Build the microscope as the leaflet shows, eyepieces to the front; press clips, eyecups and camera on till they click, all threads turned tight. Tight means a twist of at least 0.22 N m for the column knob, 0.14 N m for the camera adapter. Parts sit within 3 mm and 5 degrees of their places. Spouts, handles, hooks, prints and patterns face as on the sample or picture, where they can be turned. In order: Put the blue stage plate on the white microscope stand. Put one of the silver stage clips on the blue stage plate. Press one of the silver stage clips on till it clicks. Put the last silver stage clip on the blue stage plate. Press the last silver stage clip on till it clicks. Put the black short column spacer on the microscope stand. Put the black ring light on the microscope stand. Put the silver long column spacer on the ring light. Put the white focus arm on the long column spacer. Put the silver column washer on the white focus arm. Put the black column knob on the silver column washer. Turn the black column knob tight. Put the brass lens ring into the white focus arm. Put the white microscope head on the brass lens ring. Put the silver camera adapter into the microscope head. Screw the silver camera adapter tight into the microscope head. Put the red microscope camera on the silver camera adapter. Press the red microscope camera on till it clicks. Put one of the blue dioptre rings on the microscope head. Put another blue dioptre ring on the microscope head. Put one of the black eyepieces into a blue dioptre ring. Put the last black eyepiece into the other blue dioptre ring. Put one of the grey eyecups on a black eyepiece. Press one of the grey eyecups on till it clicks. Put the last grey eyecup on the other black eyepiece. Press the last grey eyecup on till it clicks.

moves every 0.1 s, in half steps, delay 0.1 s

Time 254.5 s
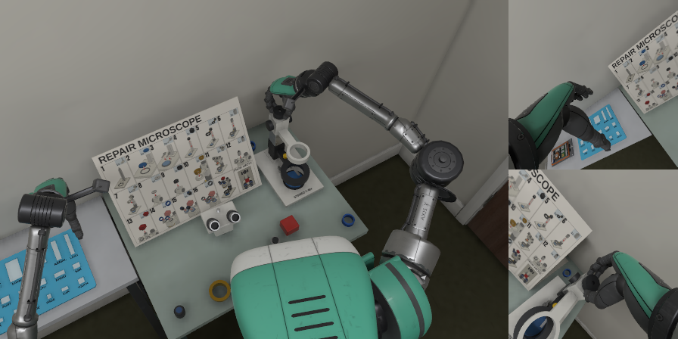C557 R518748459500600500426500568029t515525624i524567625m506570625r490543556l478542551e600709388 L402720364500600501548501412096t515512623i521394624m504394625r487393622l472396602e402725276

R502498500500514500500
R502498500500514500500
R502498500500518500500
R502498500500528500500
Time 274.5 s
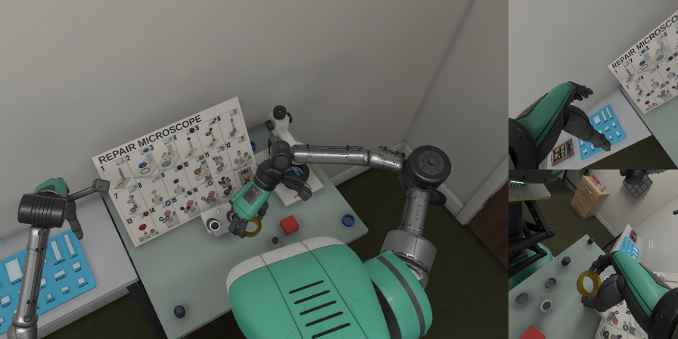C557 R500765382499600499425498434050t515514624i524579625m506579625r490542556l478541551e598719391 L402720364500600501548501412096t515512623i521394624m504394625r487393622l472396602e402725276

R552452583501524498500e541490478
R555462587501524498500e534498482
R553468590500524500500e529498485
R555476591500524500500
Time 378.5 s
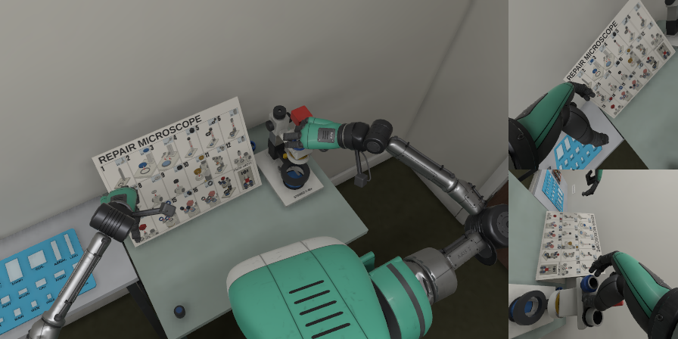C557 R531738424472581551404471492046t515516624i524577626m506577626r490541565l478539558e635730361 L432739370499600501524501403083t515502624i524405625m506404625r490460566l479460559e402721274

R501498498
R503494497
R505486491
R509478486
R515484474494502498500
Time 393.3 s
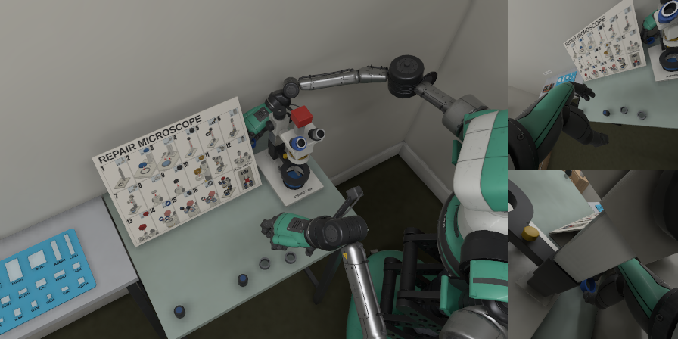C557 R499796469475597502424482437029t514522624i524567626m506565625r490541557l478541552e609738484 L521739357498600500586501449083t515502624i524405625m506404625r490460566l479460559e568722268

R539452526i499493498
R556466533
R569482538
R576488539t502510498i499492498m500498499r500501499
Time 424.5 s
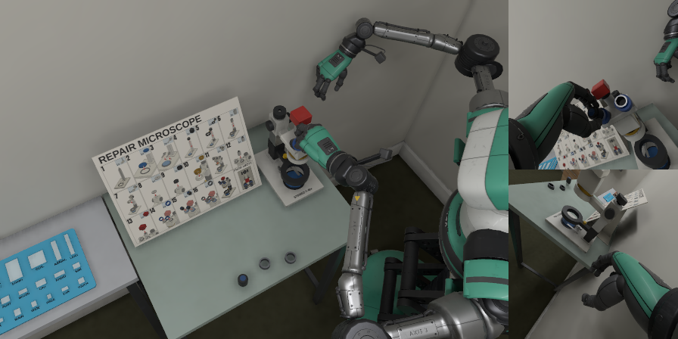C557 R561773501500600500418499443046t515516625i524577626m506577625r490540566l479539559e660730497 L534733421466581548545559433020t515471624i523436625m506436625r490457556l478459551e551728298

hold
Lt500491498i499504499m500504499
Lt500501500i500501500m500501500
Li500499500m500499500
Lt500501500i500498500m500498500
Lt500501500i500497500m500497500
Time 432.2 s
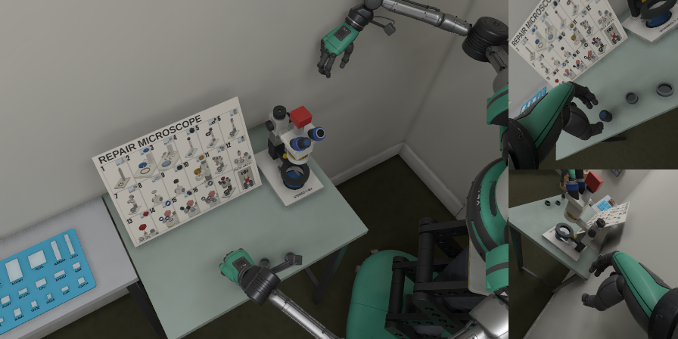C557 R561748501500600499417499444046t515516625i524577626m506577625r490540566l479539559e658712494 L494784354500600501553501415036t515479624i524428625m506428625r490460566l478460559e573733282

hold
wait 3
L501502502
L501508502
L501516502
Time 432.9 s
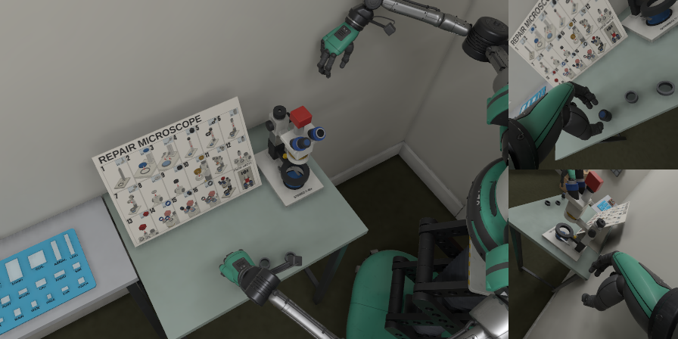C557 R561748501500600499417499444046t515516625i524577626m506577625r490540566l479539559e658712494 L494785354499600500553501415036t515479624i524428625m506428625r490460566l478460559e573734282

L499522503
L499530503
L501534502
L501530502
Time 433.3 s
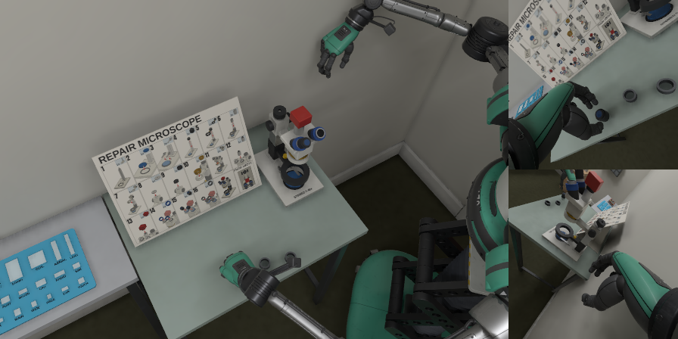C557 R561748501500600499417499444046t515516625i524577626m506577625r490540566l479539559e658712494 L494790354500600500553501415036t515479624i524428625m506428625r490460566l478460559e573735284

L500524500
L500516500
L500508500
L500502500
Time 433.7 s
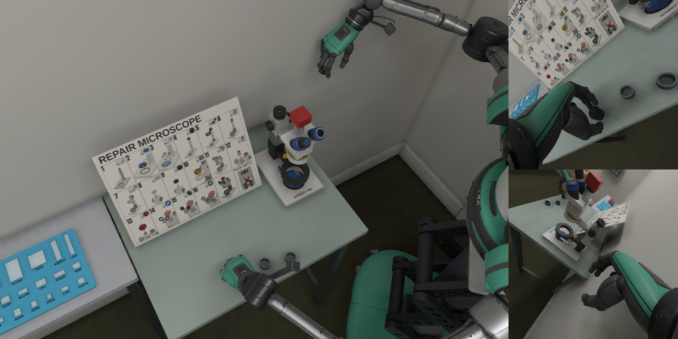C557 R561748501500600499417499444046t515516625i524577626m506577625r490540566l479539559e658712494 L494796354500600500553501415036t515479624i524428625m506428625r490460566l478460559e574737285

hold
Lt500497500i500502500m500503500
Lt500495500i500504500m500505500
Li500504500
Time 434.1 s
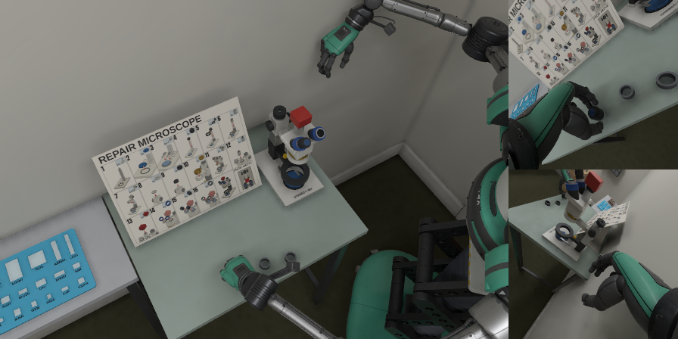C557 R561748501500600499417499444046t515516625i524577626m506577625r490540566l479539559e658712494 L494796355500600500553501415033t515477624i523429625m506429625r490460566l478460559e574738285

Lt500495500i500504500m500505500
Lt500496500i500504500m500505500
Lt500496500i500504500m500505500
Lt500501500i500505500m501500500
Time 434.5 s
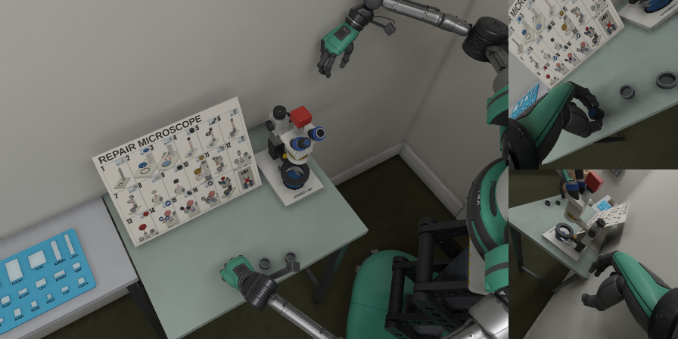C557 R561748501500600499417499444046t515516625i524577626m506577625r490540566l479539559e658712494 L494796355499600500553501415024t515473625i524434625m506435626r490460566l478460559e574738285

Li500502500
Lt501491498i500502499m500505498r500500499
Lt502482495i499505498m499508497r500500497l500500498
Lt501486497i499504499m499507498l501500497
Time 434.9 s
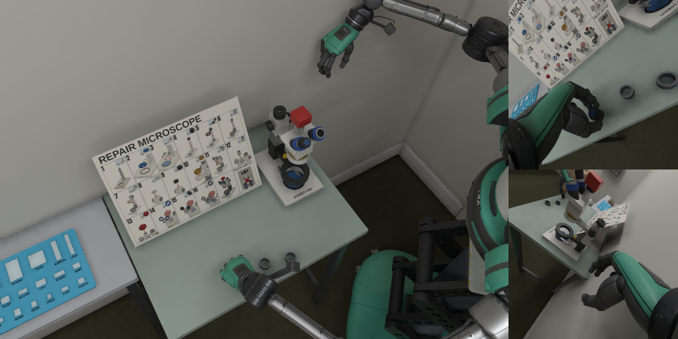C557 R561748501500600499417499444046t515516625i524577626m506577625r490540566l479539559e658712494 L494796354499600500553501415022t515473624i524435625m506435625r490460566l478460559e574737285

Lt501486496i499505498m500507497r500500497
Lt501486496i499506498m500508497r500500497l501499498
Lr500500497l500500498
Lt501485496r500500497l500500498
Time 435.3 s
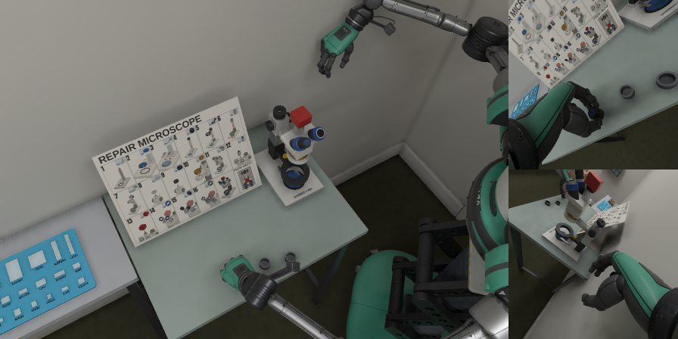C557 R561748501500600499417499444046t515516625i524577626m506577625r490540566l479539559e658712494 L494796354500600500553501415021t515471624i524435625m506435625r490460562l479460556e574738285

Li499507499m500509497r500500497l500500498
L500494500l500499498
L500488500t501484495i499507498r500499497l500499498
L500476500l500499498
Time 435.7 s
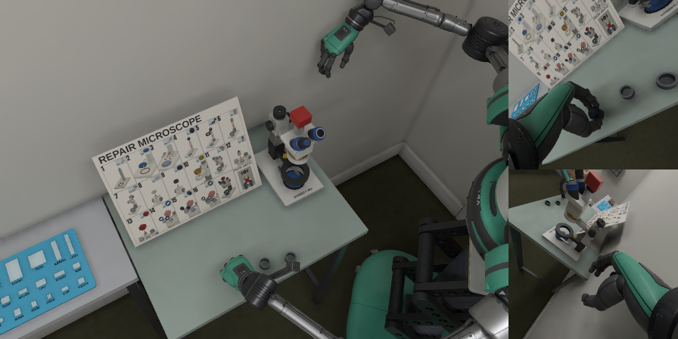C557 R561748501500600499417499444046t515516625i524577626m506577625r490540566l479539559e658712494 L494795355500600500553501415021t515471624i524436625m506436626r490460559l479459553e574737285

L504466505t501483495e498484486
L520454515504504503500i499507498m499510496r499499499l500499499
L539448526507508505500t501483495i499508498
L553440537509510509500t501482495r499498499
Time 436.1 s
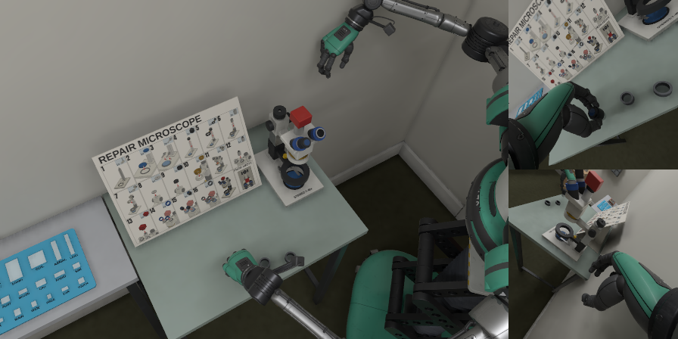C557 R561748501500600499417499444046t515516625i524577626m506577625r490540566l479539559e658712494 L497788357498600502552503414021t515471624i524435625m506436626r490459557l478458551e574735282

L564436545510512511500t501481494i499509498m500511496
L570434549512512512500
L571432550512514512500
L571432550512514512500
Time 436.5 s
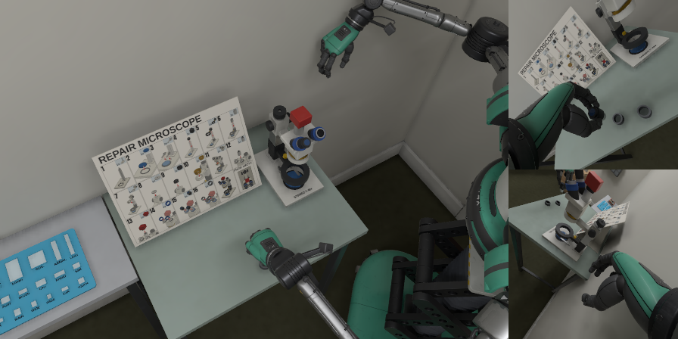C557 R561748501500600499417499444046t515516625i524577626m506577625r490540566l479539559e658712494 L510774366490599510544514411020t515471624i524436625m506436626r490457556l478458551e577733275

L571432550512514512500
L571432550512514512500
L569432551512514512500
L565432557512514512500e492494506
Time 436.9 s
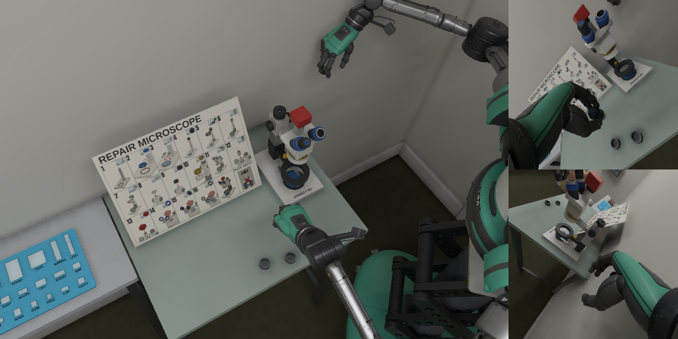C557 R561748501500600499417499444046t515516625i524577626m506577625r490540566l479539559e658712494 L523761376483597519534524409020t515471624i524436625m506436626r490457556l478458551e579731272

L559432563512514512500e485496519
L553434568512514512500
L548436572512512512500
L542438578512512512500
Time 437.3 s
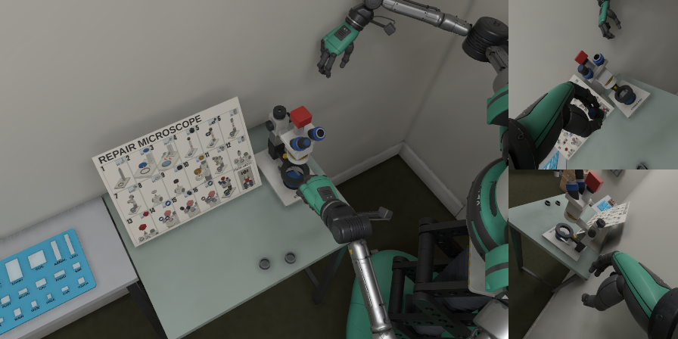C557 R561748501500600499417499444046t515516625i524577626m506577625r490540566l479539559e658712494 L537745392476592531520536409020t515471624i524436625m506436626r490457556l478458551e576731275

L536438580511514513500
L533438582511514513500
L530440581512514512500
L528446577512512512500
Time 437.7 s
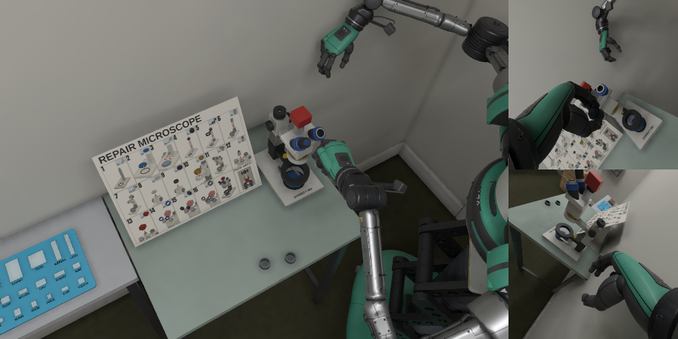C557 R561748501500600499417499444046t515516625i524577626m506577625r490540566l479539559e658712494 L545732409471587540508544410020t515471624i524436625m506436626r490457556l478458551e569733288

L523456571511510510500
L513480558508508507500
L500504542504504505500
L496514524
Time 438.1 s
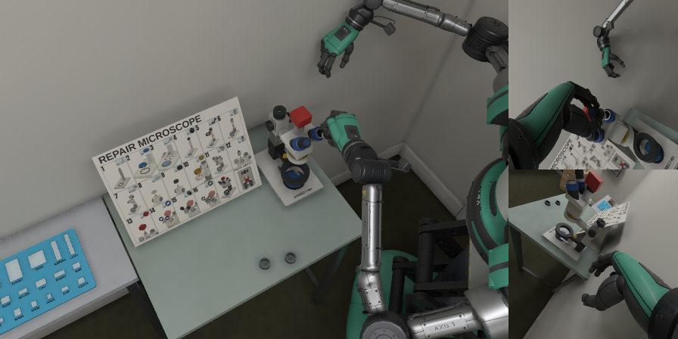C557 R561748501500600499417499444046t515516625i524577626m506577625r490540566l479539559e658712494 L549725424469582547499550413020t515471624i524436625m506436626r490457556l478458551e565733302

L496512511
hold
hold
L499500498
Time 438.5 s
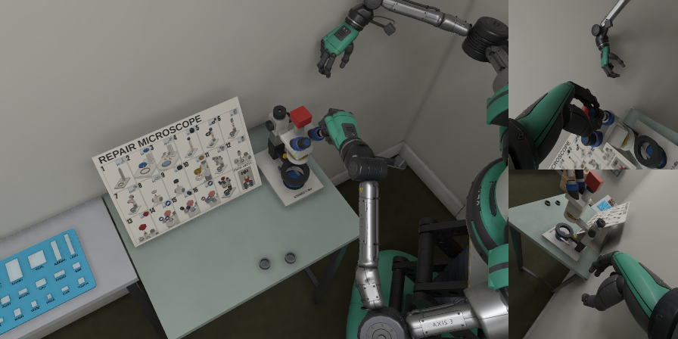C557 R561748501500600499417499444046t515516625i524577626m506577625r490540566l479539559e658712494 L548727426468582548498550413020t515471624i524436625m506436626r490457556l478458551e565734305

hold
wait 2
L499502503503502501500
L495506504505502502500
L495508504
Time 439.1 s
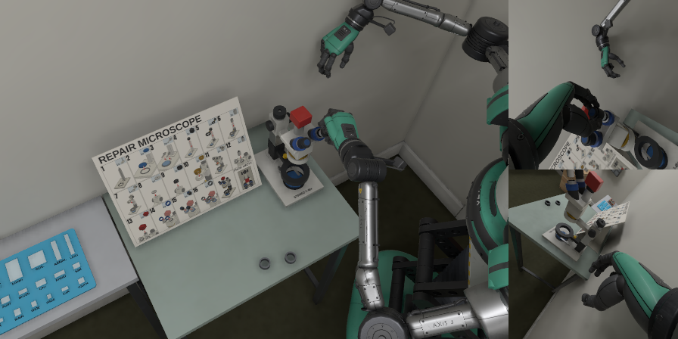C557 R561748501500600499417499444046t515516625i524577626m506577625r490540566l479539559e658712494 L548727427468581549497551414020t515471624i524436625m506436626r490457556l478458551e565734305

hold
L499502503
L499500503
L498500501
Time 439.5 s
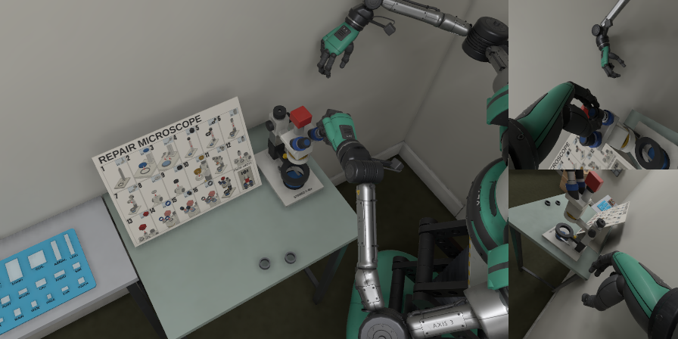C557 R561748501500600499417499444046t515516625i524577626m506577625r490540566l479539559e658712494 L547729427468580550497552415020t515471624i524436625m506436626r490457556l478458551e566735304

hold
L501502497
Lt500481494i498509497m500511495
hold
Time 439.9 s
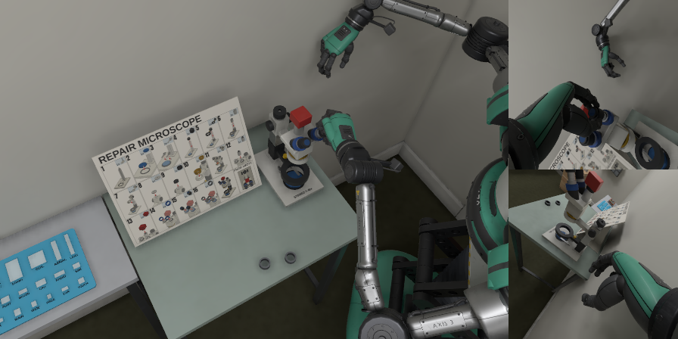C557 R561748501500600499417499444046t515516625i524577626m506577625r490540566l479539559e658712494 L547729427468580550497552415020t515471624i524436625m506436626r490457556l478458551e566735304

L503500501
L502500504
hold
L498500501
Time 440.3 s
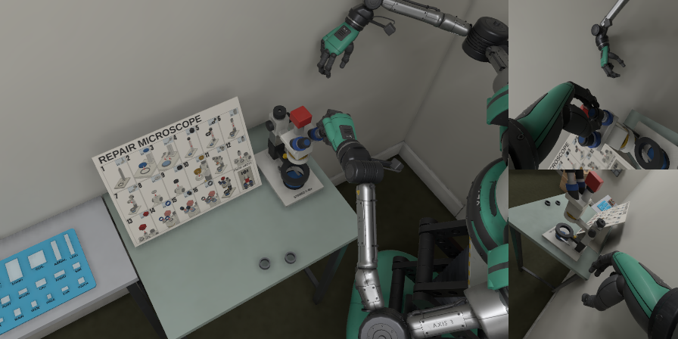C557 R561748501500600499417499444046t515516625i524577626m506577625r490540566l479539559e658712494 L547729428468580550497552415020t514471624i524436625m507436625r490457556l478458551e566736305

L498502501
hold
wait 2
L498502501
L499504503
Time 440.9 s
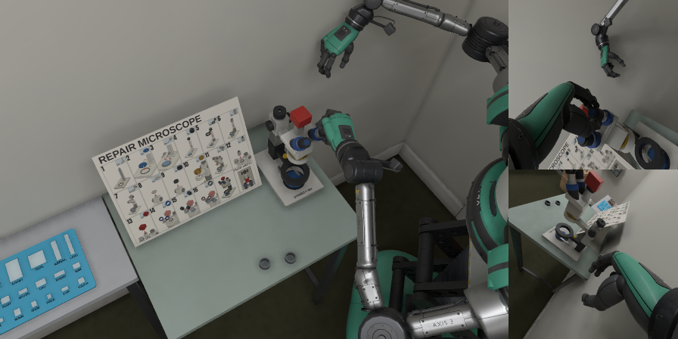C557 R561748501500600499417499444046t515516625i524577626m506577625r490540566l479539559e658712494 L547729428468580550497552415020t514471624i524436625m507436625r490457556l478458551e566736305

L498510505
L495512507
L495512507499500503500
L498508505
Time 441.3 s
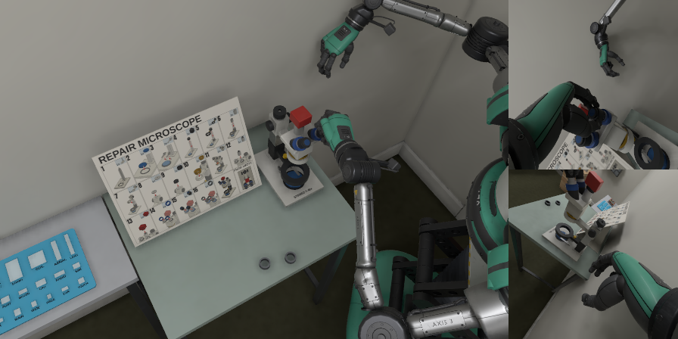C557 R561748501500600499417499444046t515516625i524577626m506577625r490540566l479539559e658712494 L546731429468580550497552415020t514471624i524436625m507436625r490457556l478458551e566736306

hold
hold
Lt502481494
hold
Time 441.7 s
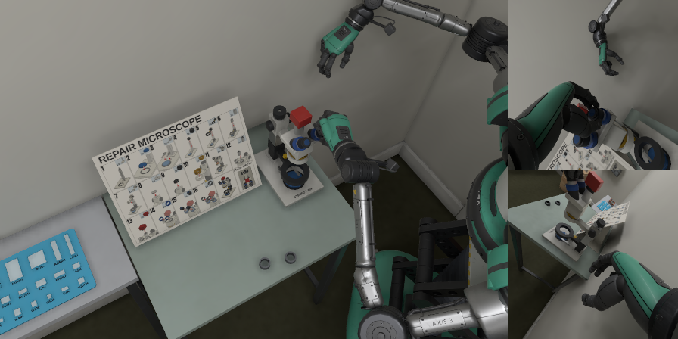C557 R561748501500600499417499444046t515516625i524577626m506577625r490540566l479539559e658712494 L546732430467580550497552414020t514471624i524436625m507436625r490457556l478458551e566737306

Lt502486496i499507498m499508497
Lt500495499i500502499m500503499
Lt499500500i500499500m500499500
Lt500501500i500499500m500498500
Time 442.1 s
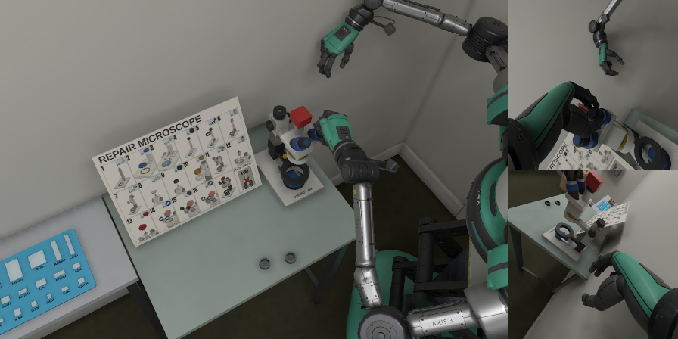C557 R561748501500600499417499444046t515516625i524577626m506577625r490540566l479539559e658712494 L546732430467580550497552415022t515472624i524436625m507435626r490457556l478458551e567737306

Lt500501500i500498500m500498500
Lt500502500i500498500m500498500
Lt500505500i500494500m500494500r500501501l500501501
Lt500506500i500494500r500501502l500500503
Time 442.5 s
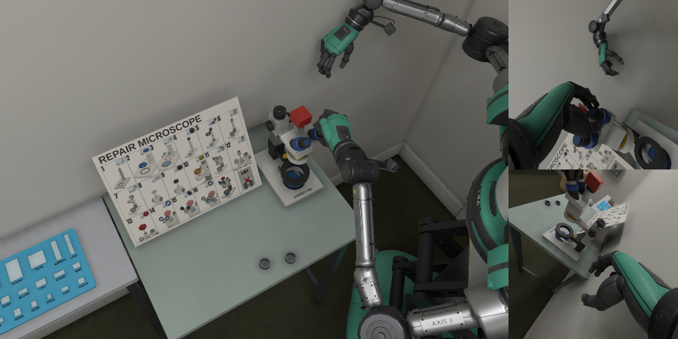C557 R561748501500600499417499444046t515516625i524577626m506577625r490540566l479539559e658712494 L546732430467580550497552415026t514474624i524433625m507433626r490457556l478458551e566737306

Lt501504500r500502506l500501504
Lr500501504l501502506
Lr501503504
Lr501502503l500500502
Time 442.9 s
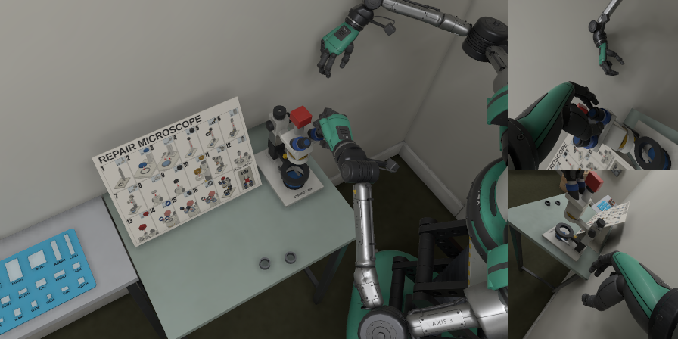C557 R561748501500600499417499444046t515516625i524577626m506577625r490540566l479539559e658712494 L546732430467580550497552415036t515479624i524428625m507428626r490459561l478460556e566737306

Lr500501503l500500502
hold
Lr500499503l501501502
Lt500499500r500499501
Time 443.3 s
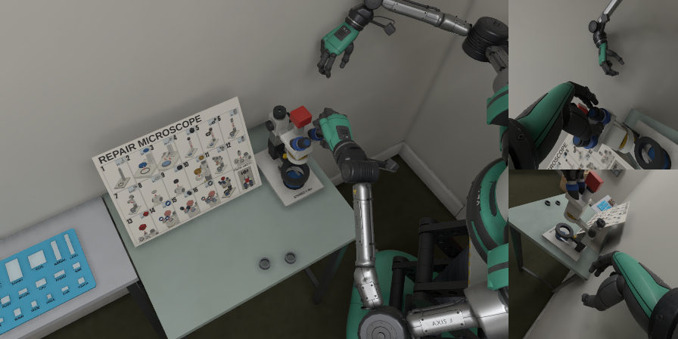C557 R561748501500600499417499444046t515516625i524577626m506577625r490540566l479539559e658712494 L546732430467580550497552415036t515479624i524428625m507428626r490461564l478460559e566737306

L501496497r500499501
L504490494
L507480488
L512474479t500503500i500498500m500498500
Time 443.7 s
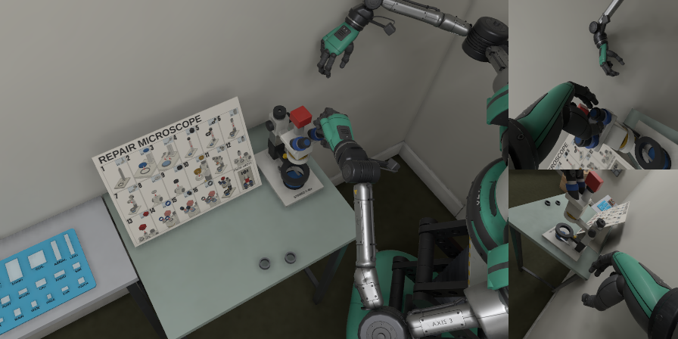C557 R561748501500600499417499444046t515516625i524577626m506577625r490540566l479539559e658712494 L546731429467580550496552415036t515478624i524428625m507428626r490460566l479461560e566736306

L510482462496500497500
L507496446493500495500t500502500
L497522433489500492500
L490548425484502490500
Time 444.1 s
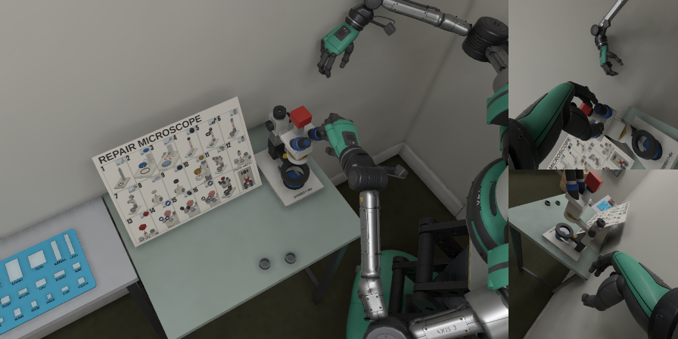C557 R561748501500600499417499444046t515516625i524577626m506577625r490540566l479539559e658712494 L548729420469582547498549413040t515481624i524426625m507426626r490460566l479461560e567734300

L484560421483502488500e521486428
L482564420483502488500
L476568423481502489500
L469570426481500489500
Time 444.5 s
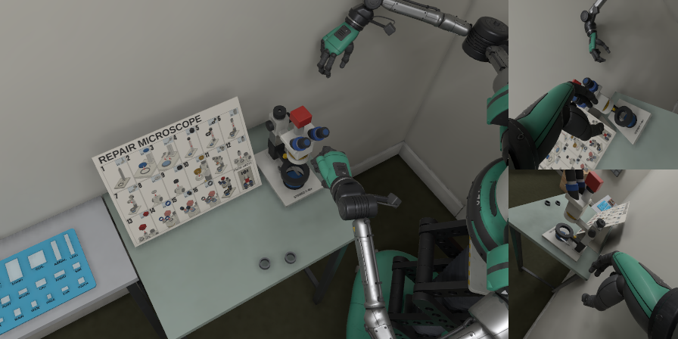C557 R561748501500600499417499444046t515516625i524577626m506577625r490540566l479539559e658712494 L545742402476590537500538408040t515481624i524426625m507426626r490460566l479461560e571732285

L459570433481500489500
L453572438481502489500
L445574445481502489500
L439574452481500489500
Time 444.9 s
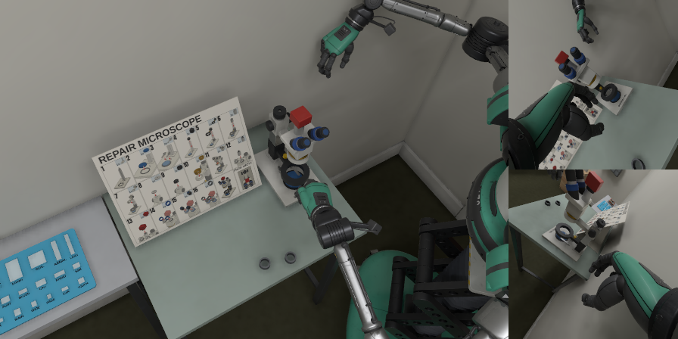C557 R561748501500600499417499444046t515516625i524577626m506577625r490540566l479539559e658712494 L536758388484595525502526403040t515481624i524426625m507426626r490460566l479461560e575731277

L436572455481500489500
L436572455481500489500
L436572455484500490500
L437572457484500490500
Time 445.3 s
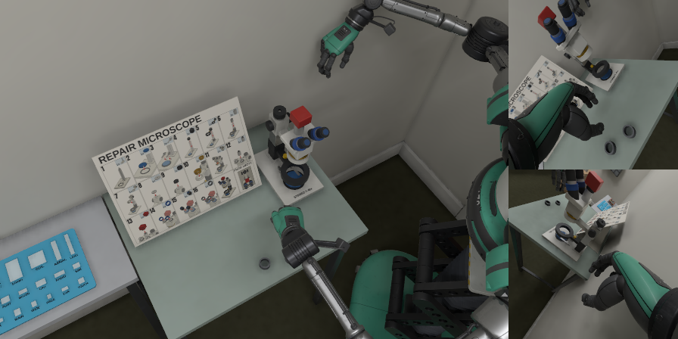C557 R561748501500600499417499444046t515516625i524577626m506577625r490540566l479539559e658712494 L522774378492599512504513401040t515481624i524426625m507426626r490460566l479461560e574733280

L442568462484500490500
L449562467486502494500
L465554477489500496500
L482544486495500498500
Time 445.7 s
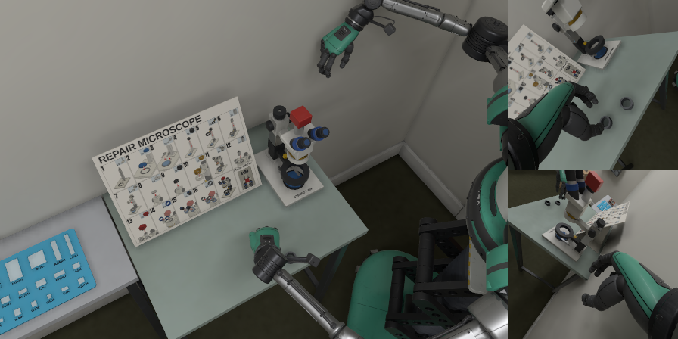C557 R561748501500600499417499444046t515516625i524577626m506577625r490540566l479539559e658712494 L510788369499600502503502400040t515481624i524426625m507426626r490460566l479461560e571735288

L495528494
L499514498
hold
L500502500
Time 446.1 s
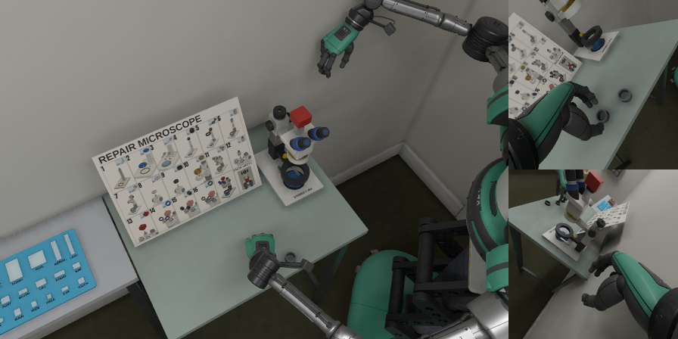C557 R561748501500600499417499444046t515516625i524577626m506577625r490540566l479539559e658712494 L509794368500600501503501400040t515481624i524426625m507426626r490460566l479461560e571737290

hold
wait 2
L500502500
L500508500
L498518501
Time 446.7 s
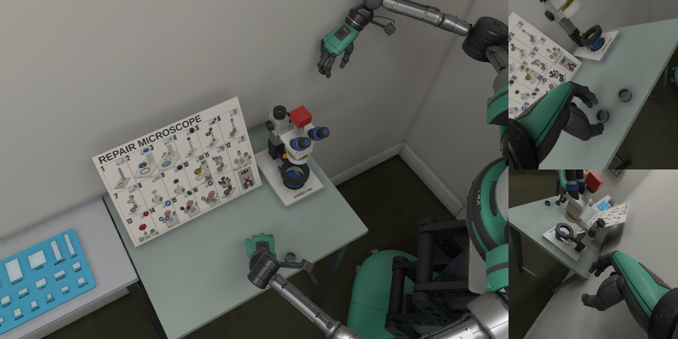C557 R561748501500600499417499444046t515516625i524577626m506577625r490540566l479539559e658712494 L509794368500600501503501400040t515481624i524426625m507426626r490460566l479461560e571737291

L498526501
L500528500
L502526499e499504503
L501518502
